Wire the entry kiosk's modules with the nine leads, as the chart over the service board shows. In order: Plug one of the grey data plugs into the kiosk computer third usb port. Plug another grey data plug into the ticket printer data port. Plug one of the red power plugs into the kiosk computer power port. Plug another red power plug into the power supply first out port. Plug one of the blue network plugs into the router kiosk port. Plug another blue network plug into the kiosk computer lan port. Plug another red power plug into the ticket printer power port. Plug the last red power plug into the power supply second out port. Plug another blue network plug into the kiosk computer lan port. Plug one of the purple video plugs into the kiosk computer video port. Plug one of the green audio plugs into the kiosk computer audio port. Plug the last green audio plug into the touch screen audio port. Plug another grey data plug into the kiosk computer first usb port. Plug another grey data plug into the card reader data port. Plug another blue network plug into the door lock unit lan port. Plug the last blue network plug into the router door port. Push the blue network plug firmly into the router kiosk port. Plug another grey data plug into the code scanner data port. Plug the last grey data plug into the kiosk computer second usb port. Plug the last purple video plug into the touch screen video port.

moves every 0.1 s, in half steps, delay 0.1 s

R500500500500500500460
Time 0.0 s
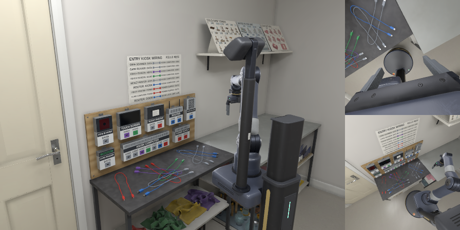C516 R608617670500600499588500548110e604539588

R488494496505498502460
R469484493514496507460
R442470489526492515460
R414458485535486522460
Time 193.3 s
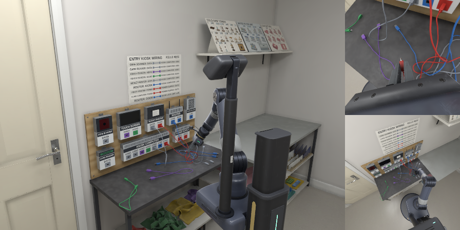C516 R531679657442581507512501599010e573570595

R590486593502546499500
R587486592502546499500
R587486592500548500500
R582488594500548500500
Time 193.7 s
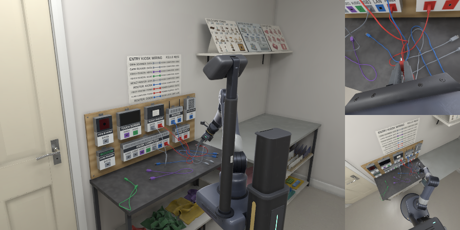C516 R551676677448581526546501589010e580572599

R559494603502542499500
R529498613502536499500
R482508611500526500500
R444514601500514500500
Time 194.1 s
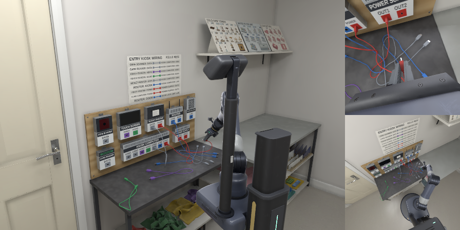C516 R561675700458581540570501571010e581581609

R420518591502504499500
R414520585
R412524581
R418526574
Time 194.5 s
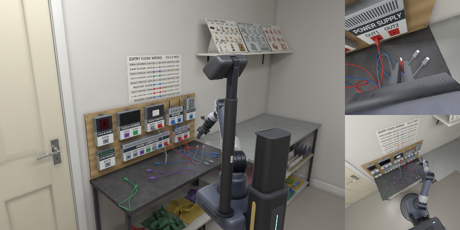C516 R546680720460582542573501569010e573596622

R436524556
R458520534
R476512516
hold
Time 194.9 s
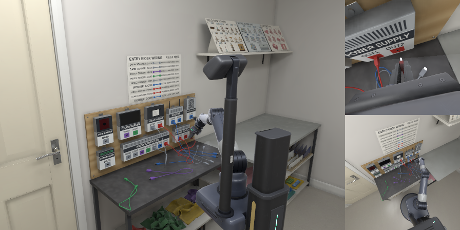C516 R534685732460582542572500569010e568609628

hold
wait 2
R499498498
hold
hold
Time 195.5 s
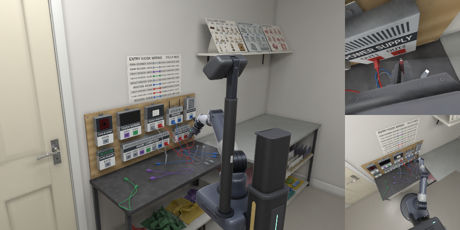C516 R534685732460581542572500569010e568609628

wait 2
R496498502
R493496505
R491496506
R491496504
R491496506
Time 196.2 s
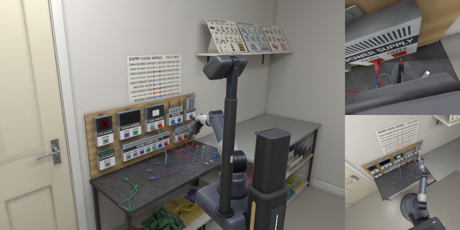C516 R532685733460581542572500569010e567611629

R492496507
R494498507
R493500505
R491498506
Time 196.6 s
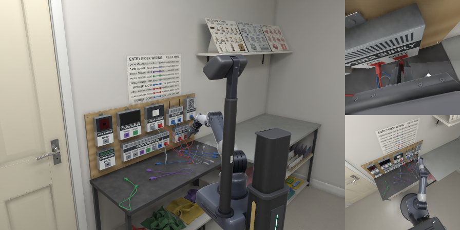C516 R531685735460582542572500569010e566614630

R490498508
R489498509
R487498512
R486498512
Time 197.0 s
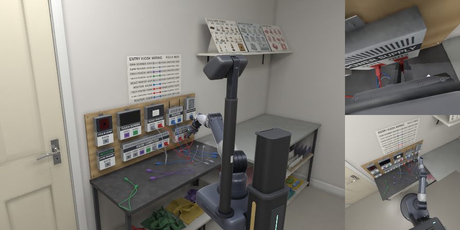C516 R530685736460582541572500569010e565617631

R483498516
R484498515
R481498516
R498500501503500501500
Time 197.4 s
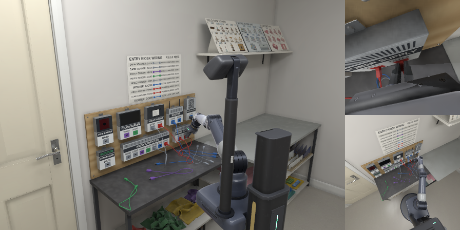C516 R529685736461583540572501569010e565620631

hold
hold
hold
hold
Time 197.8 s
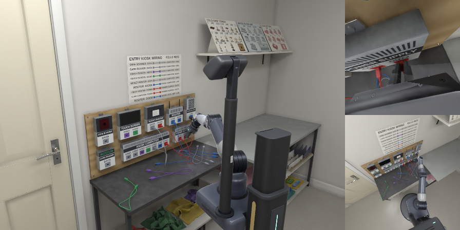C516 R529685736461583541572500569010e565618631

hold
R499498498503500503500
R500498496
R502498495
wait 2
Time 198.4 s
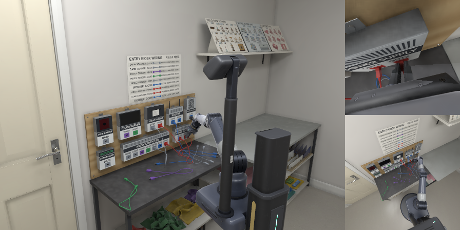C516 R529685736460581542573500569010e565616630

R501498497500500500500
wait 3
R501498497500500500511
hold
hold
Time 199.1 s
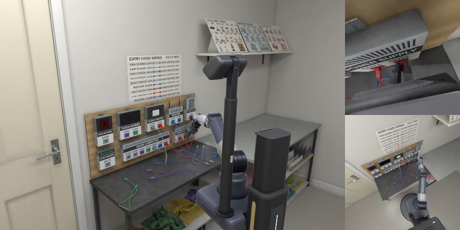C516 R529685736460581542573500569019e565616630

hold
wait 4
R499498498
R497498499
hold
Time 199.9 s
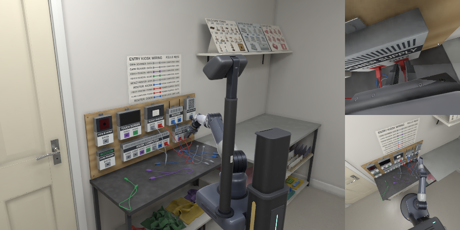C516 R529685736460581542573500569021e565616630

hold
hold
R518492482501498502500
R538486461
R561480438499498498500
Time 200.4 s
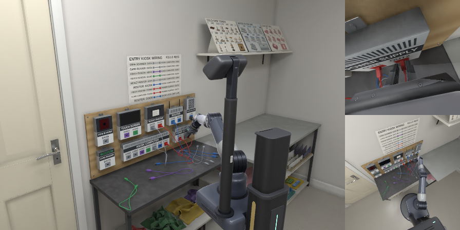C516 R531684734459581542572500569021e567609628

R573482420497494497500
R587488411496490495500
R589496406493486494500
R587500402493484492500
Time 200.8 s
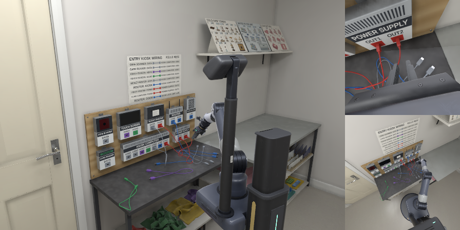C516 R548681717459583539569500573021e576591618

R582502400492480490500
R554502389490476487500
R520502380489470483500
R473502381488468481500
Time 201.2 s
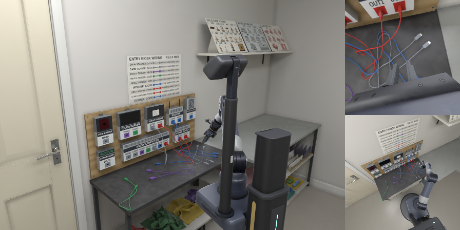C516 R561681694461588527556499583021e581579607

R437504392487466479500
R418504399489466479500
R411502402491466478500
R412500406494468479500
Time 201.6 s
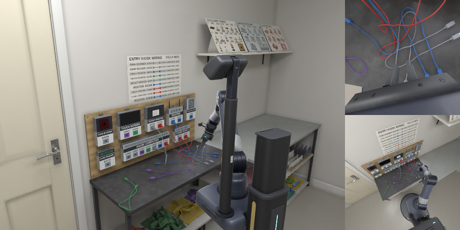C516 R548682671470595512534499594021e571572598

R412502406494468481500
R413504412496466480500
R406508424495466478500
R402522462498468479500
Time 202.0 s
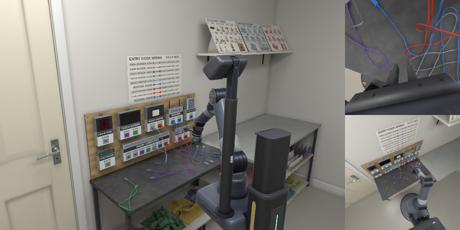C516 R528683652484599503510499600021e559569590

R401538506499472481500
R408548544498478486500
R424548563501482491500
R445538557502488495500
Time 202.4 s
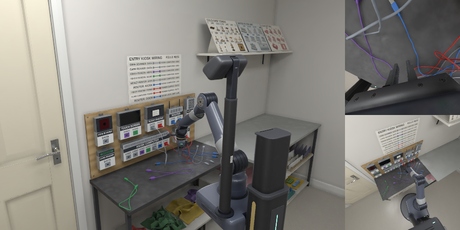C516 R508691655497600499490500600021e543583600

R465524540503492497500
R483510522
R496502506500498500500
hold
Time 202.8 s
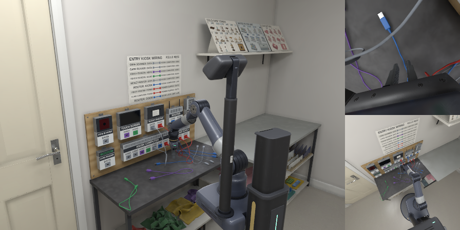C516 R501696663500600500485500599021e539589605

hold
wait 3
R500506500500494500500
R499518498500488500500
R499534498502484499500
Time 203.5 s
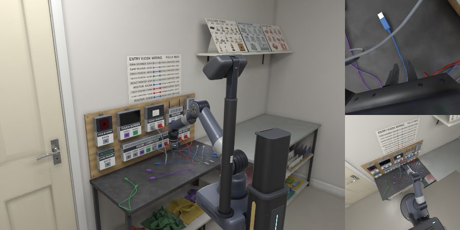C516 R501697663500600500481500598021e539590605

R499544498502486499500
R499536498500492500500
R501522497
R502510499
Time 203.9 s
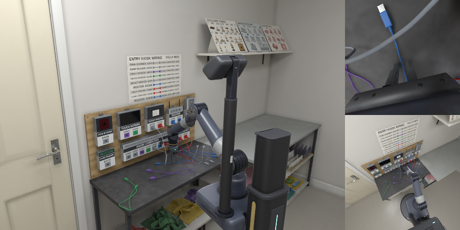C516 R500705663500600500473500596021e537594607

hold
R502500499500500500478
hold
hold
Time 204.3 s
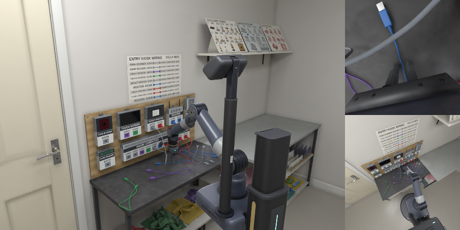C516 R500706662500600500473500596015e537594607

hold
hold
hold
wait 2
R511496500500506504500
